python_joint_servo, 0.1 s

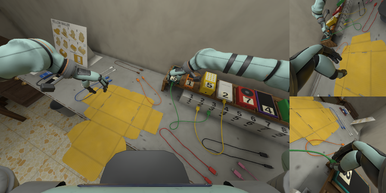R joints 79 66 -77 98 120 -52 -12, 517 -159 127, 0 0 -100, 40 92 0, 8, tips 13 28 105, 21 48 105, 6 48 105. L joints 68 89 -53 128 126 -63 1, 388 196 217, 0 0 -100, -37 93 0, 28, tips 13 -19 104, 20 -59 105, 5 -60 105. Torso joints 268. Base. Head 0 48. Camera 121 1 537, 59 0 -81, 0 -100 0
right.servo_j([1.385, 1.152, -1.339, 1.706, 2.093, -0.913, -0.203])
right.gripper.move(0.008)
right.move_thumb(0.013, 0.028, 0.105)
right.move_index(0.021, 0.048, 0.105)
right.move_middle(0.006, 0.048, 0.105)
left.servo_j([1.189, 1.554, -0.917, 2.230, 2.202, -1.095, 0.026])
left.gripper.move(0.028)
left.move_thumb(0.013, -0.019, 0.104)
left.move_index(0.020, -0.059, 0.105)
left.move_middle(0.005, -0.060, 0.105)
torso.move(0.268)
base.move(0.000, 0.000, 0.000)
head.move(-0.001, 0.839)

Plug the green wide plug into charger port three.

right.servo_j([1.379, 1.146, -1.331, 1.682, 2.115, -0.928, -0.232])
right.gripper.move(0.000)
right.move_thumb(0.016, 0.053, 0.094)
right.move_index(0.018, 0.034, 0.099)
right.move_middle(0.005, 0.035, 0.098)
left.servo_j([1.191, 1.550, -0.919, 2.226, 2.201, -1.098, 0.028])
left.move_middle(0.005, -0.059, 0.105)
